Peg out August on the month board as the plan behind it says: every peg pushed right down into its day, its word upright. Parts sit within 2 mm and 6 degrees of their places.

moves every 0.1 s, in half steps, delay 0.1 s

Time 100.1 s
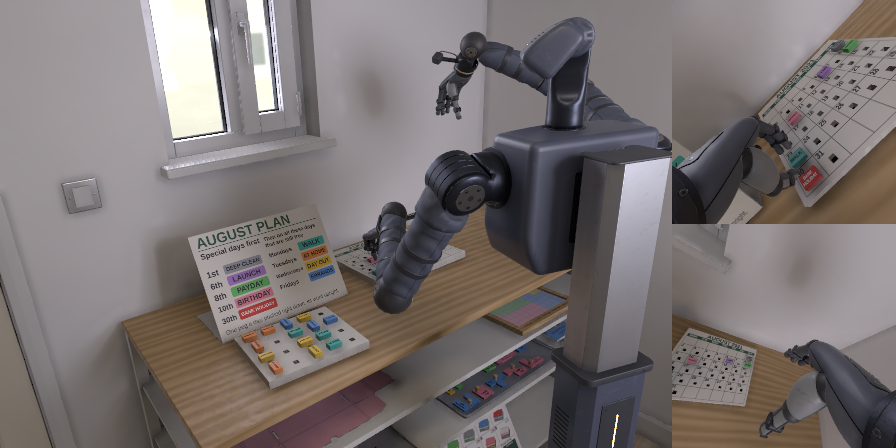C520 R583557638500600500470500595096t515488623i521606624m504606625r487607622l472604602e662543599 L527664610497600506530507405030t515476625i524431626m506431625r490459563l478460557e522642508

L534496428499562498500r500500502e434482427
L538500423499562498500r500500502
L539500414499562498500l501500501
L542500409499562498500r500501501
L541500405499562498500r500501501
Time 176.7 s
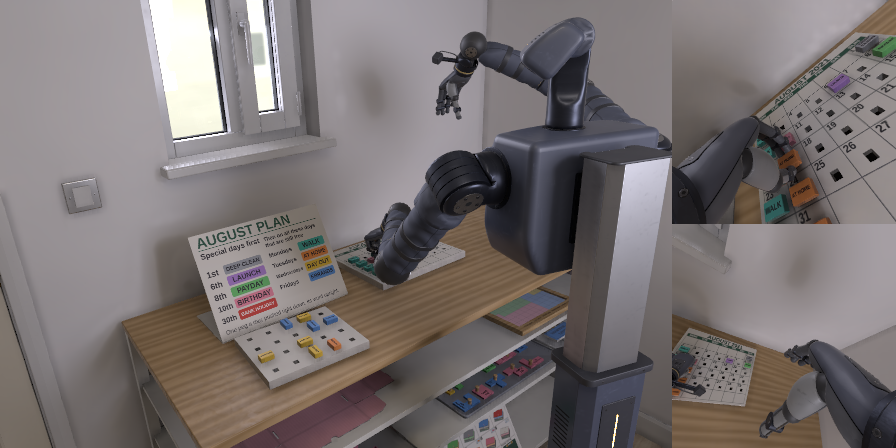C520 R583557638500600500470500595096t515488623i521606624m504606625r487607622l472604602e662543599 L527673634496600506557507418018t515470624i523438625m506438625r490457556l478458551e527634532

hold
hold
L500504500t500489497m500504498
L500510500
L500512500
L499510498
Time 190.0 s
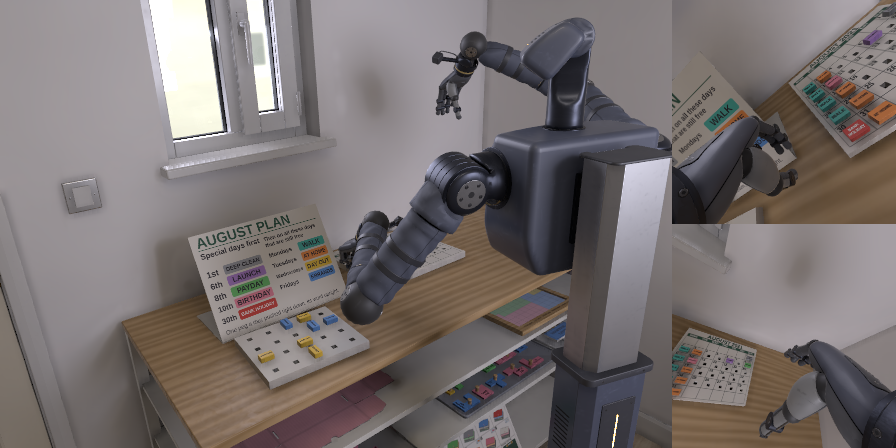C520 R583557638500600500470500595096t515488623i521606624m504606625r487607622l472604602e662543599 L502663586496600506555508417030t515476624i524431626m507430625r490460566l479461559e503633484

L424500420
L422500422497502499500
L419502423
L417506426500502500500
L420510427
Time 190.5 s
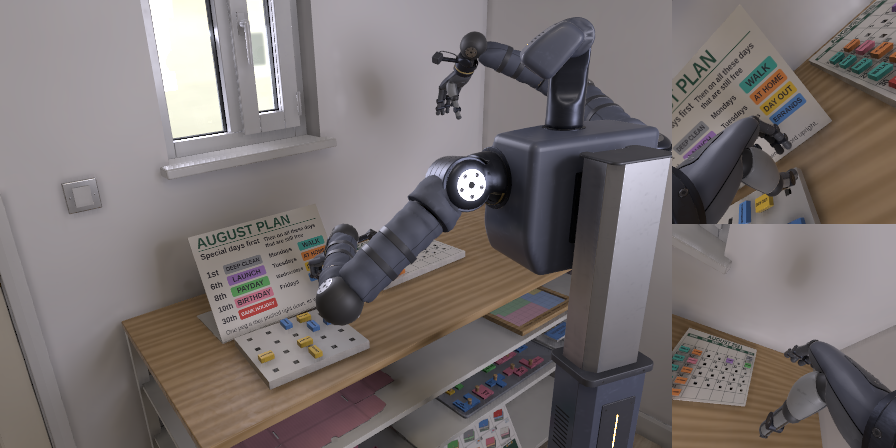C520 R583557638500600500470500595096t515488623i521606624m504606625r487607622l472604602e662543599 L481664565497600506553507416030t515476624i524431626m507430625r490460566l479461559e493616460

L428514433
L439518442
L457520459
L473518475
L487516487
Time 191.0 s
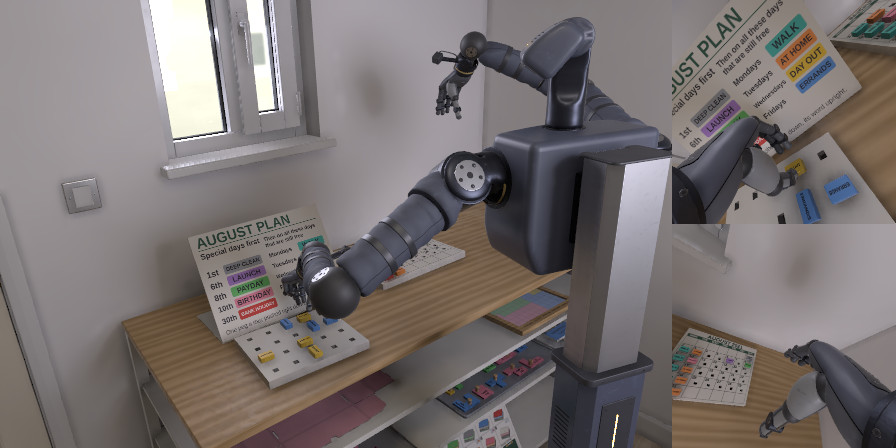C520 R583557638500600500470500595096t515488623i521606624m504606625r487607622l472604602e662543599 L467668552497600506553507415030t515476624i524431626m507430625r490460566l479461559e493607450

L496512495
hold
hold
L503500501500502500500
hold
L500500500
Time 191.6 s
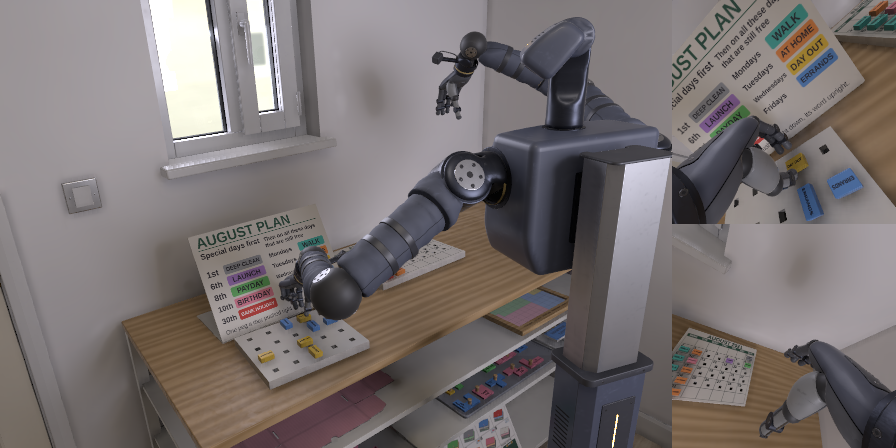C520 R583557638500600500470500595096t515488623i521606624m504606625r487607622l472604602e662543599 L466670551497600506552507415030t515476624i524431626m507430625r490460566l479461559e494607450

L500502500
L502510499
L504520501500502500500
L503522501
L500520500t500496500i500505500m500505500
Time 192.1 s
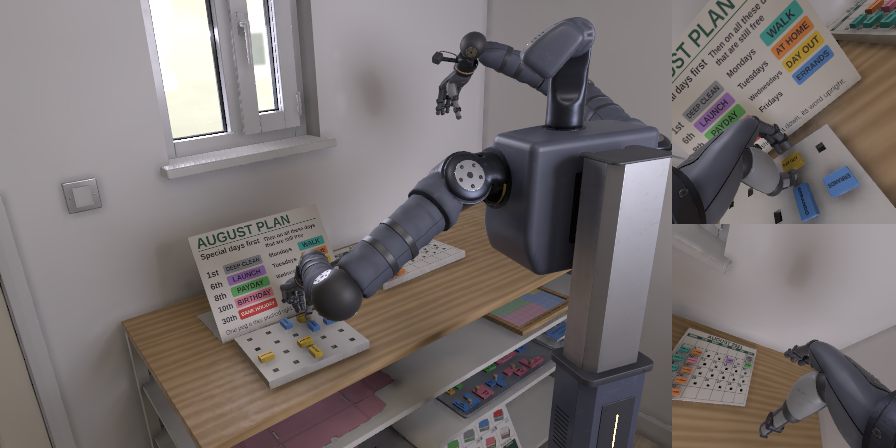C520 R583557638500600500470500595096t515488623i521606624m504606625r487607622l472604602e662543599 L467674551497600506551507414030t515476624i524431626m507430625r490460566l479461559e494609450

L500514500i500506500
L502508499t500496500i500506500m500505500
L502504499t500496500m500504500
Lt500496499i499504499m500503499
Lt502485496i498509497m499507497r500499498l500500498
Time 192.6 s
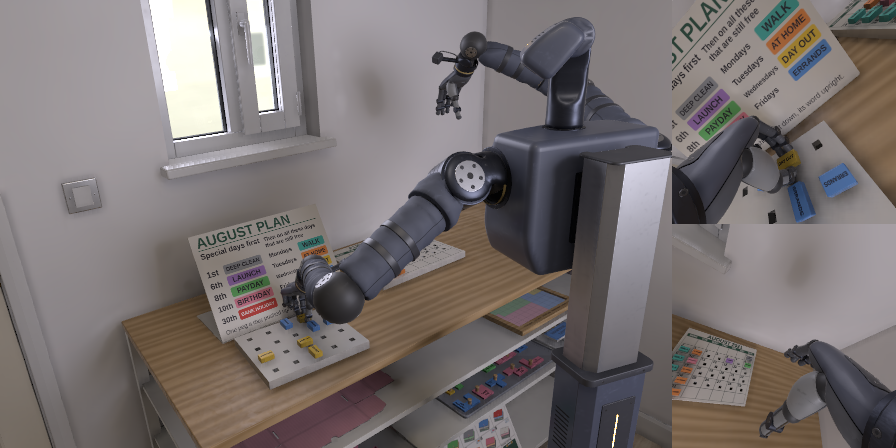C520 R583557638500600500470500595096t515488623i521606624m504606625r487607622l472604602e662543599 L467676551497600506551507415020t515471624i524437626m507436626r490460566l479461559e495610450

Lt503476491i498513495m499511494r500500497
Lt502480493i499511496m499509496r500500497l501500497
L500494500t502481494m500509497r500500497
L500484500i498510497r500500497l501500498
L500476500t502483494m500508497r500500497l500500498
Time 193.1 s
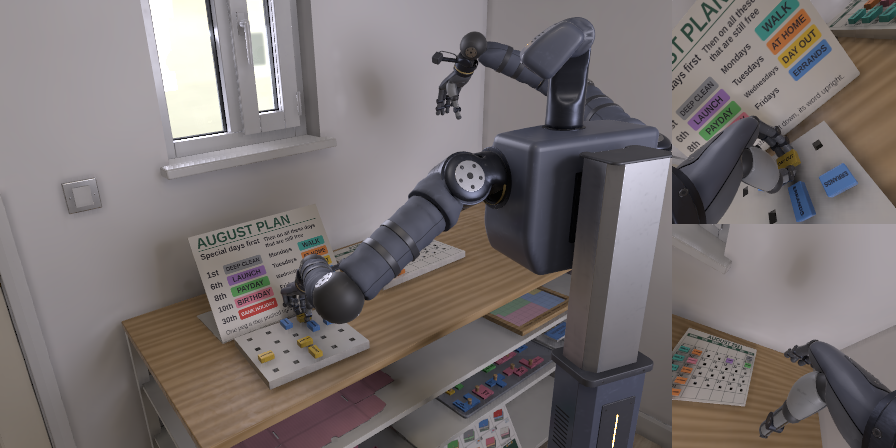C520 R583557638500600500470500595096t515488623i521606624m504606625r487607622l472604602e662543599 L467674551497600506552507415017t515470624i524438625m506438625r490460561l479461556e494609450

L503470501t501484495i498509497m499507497r500500497l500500498
L509464508t501486496i499508498l500500498
L521462519t501487496m500506498r500499497l500499498
L540468531500498500500l500499498
L558476542t501488497i499507498m500505498
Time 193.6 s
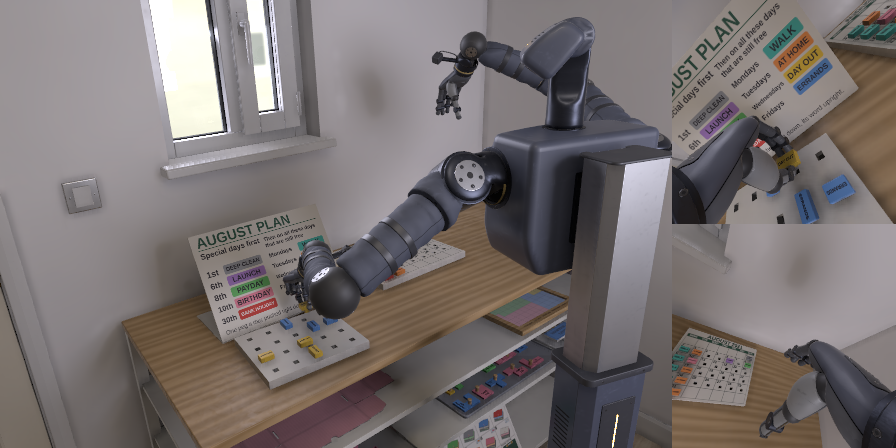C520 R583557638500600500470500595096t515488623i521606624m504606625r487607622l472604602e662543599 L470666554497600506552507415017t515470624i524438626m506438625r490459558l479460553e493607450

L573484552500498500500i499506498r499499499l500499499e501536542
L583490555500498500500t501489497
L587496556500498500500t501490497m500504498r500498499l500499499
L589498555500498500500i499505498
L588498558500498500500
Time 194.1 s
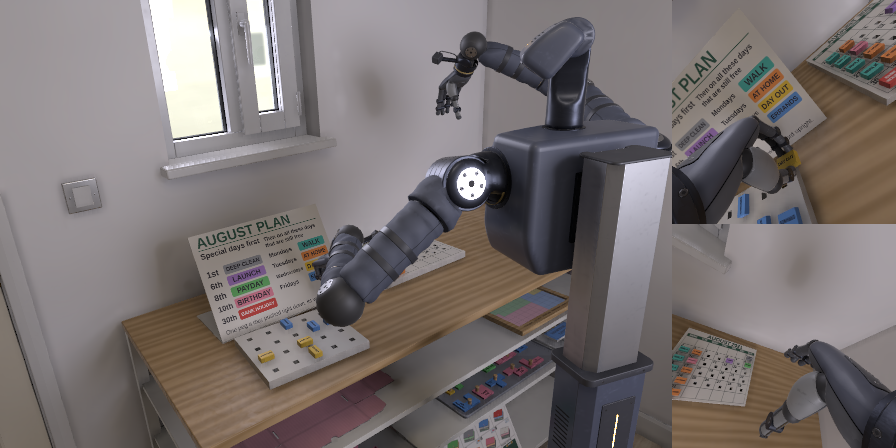C520 R583557638500600500470500595096t515488623i521606624m504606625r487607622l472604602e662543599 L493663570496600506554507416018t515471624i524438625m507438625r490457556l478458551e497622466

L583500562500498500500t501488497i499506499m499505499
L579500569500498500500t501485496i499508498m499506498
L573500575t501484495m499507497
L566500580500498500500t501486496
L562500583500496500500t501487497i499507498m500506498r499500500
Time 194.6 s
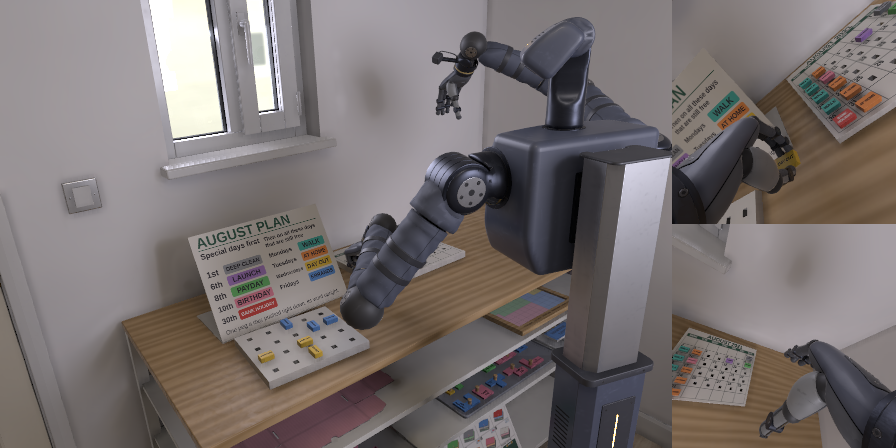C520 R583557638500600500470500595096t515488623i521606624m504606625r487607622l472604602e662543599 L514663589496600506556507417017t514470624i524438626m506438625r490457556l478458551e508637490

L559500586t501488497m500505498
L557500587t501489497i499506498
L557500587502498499500m500504498
L557500587t501490497i499505498e545496588
L557502585m500504499
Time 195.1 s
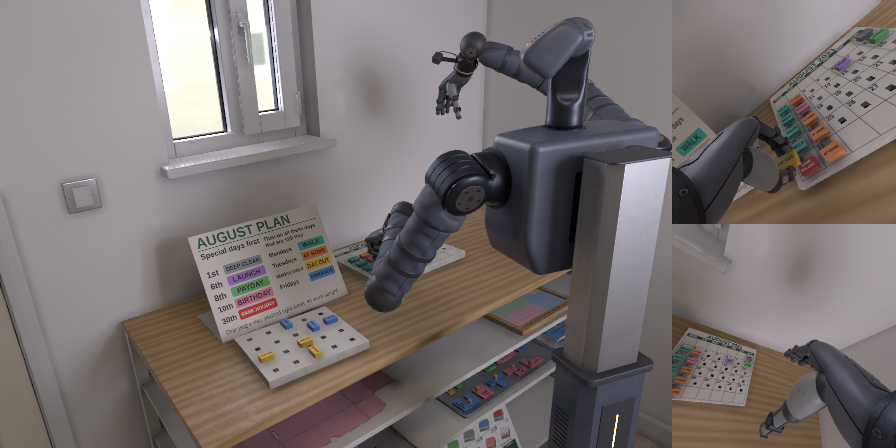C520 R583557638500600500470500595096t515488623i521606624m504606625r487607622l472604602e662543599 L528664610496600506558507418018t514470624i524438625m506437625r490457556l478458551e520640510

L556504583t501489497
L554508575t502487496i499507498m500506498e534474573
L547510562e522470562
L531512545502498499500e520480542
L519512527
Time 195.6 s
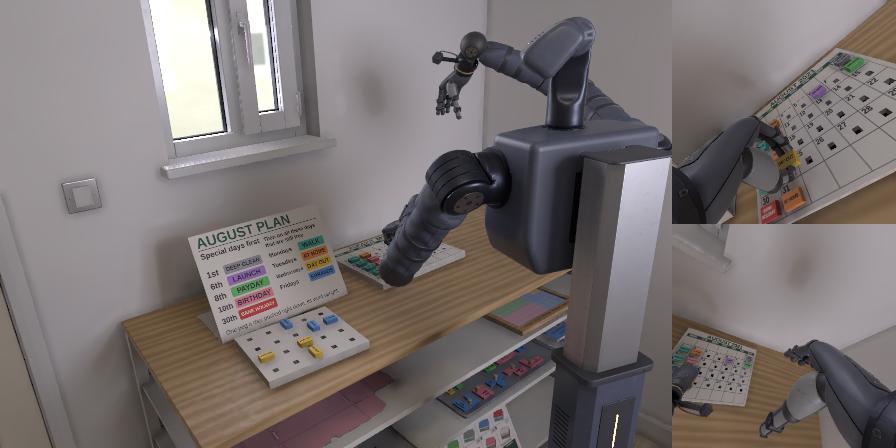C520 R583557638500600500470500595096t515488623i521606624m504606625r487607622l472604602e662543599 L542666630496600506558507419017t515470624i524438625m507437625r490457556l478458551e530635531

L508512512
L503508501
L499506498
hold
hold
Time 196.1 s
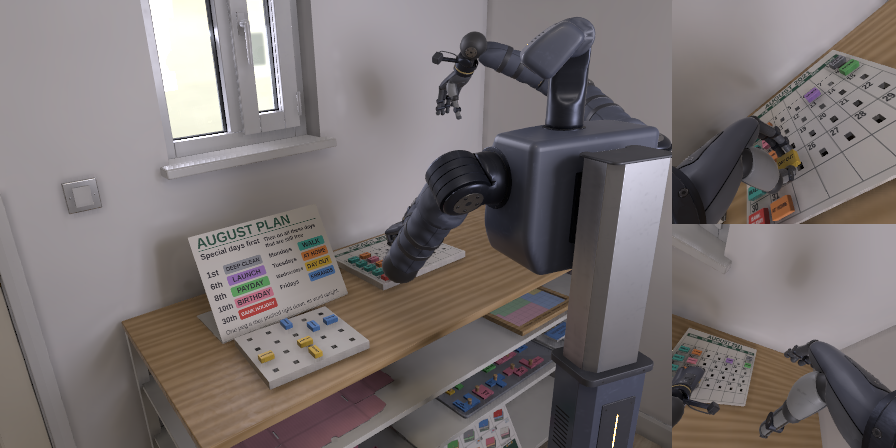C520 R583557638500600500470500595096t515488623i521606624m504606625r487607622l472604602e662543599 L544668633496600506558507419017t515470624i524438625m507437625r490457556l478458551e533634534

hold
L502508499
L502516499
L502518499
L502514499
L502514499
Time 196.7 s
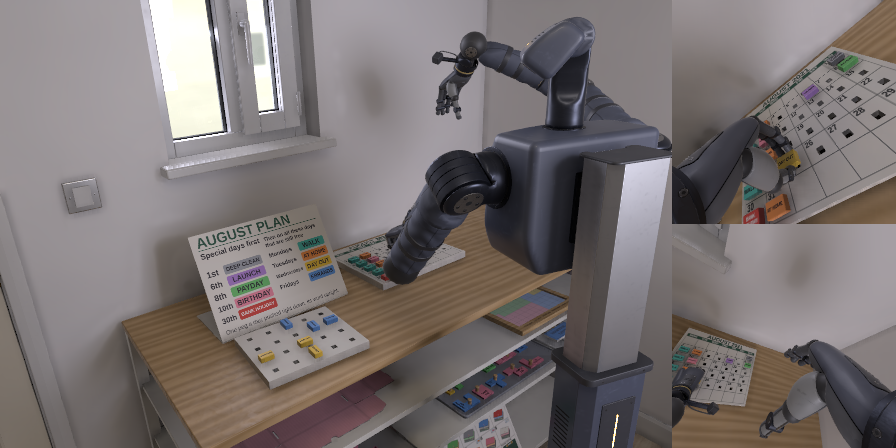C520 R583557638500600500470500595096t515488623i521606624m504606625r487607622l472604602e662543599 L544671633496600506558507419017t515470624i524438625m507437625r490457556l478458551e533635533

L500512500
L500508500
L500504500498498501500
hold
L500498500500500500500
